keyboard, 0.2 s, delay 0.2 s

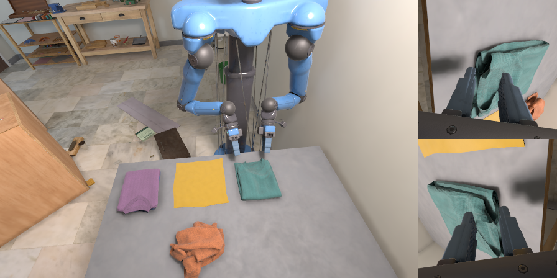R 91 778 617, 16 76 -63, -5 65 76, 32. L 241 778 627, -8 76 -65, 5 -64 -76, 32. Base. Camera 1643, -5 73 68, 100 6 0

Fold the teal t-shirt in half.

R> f1
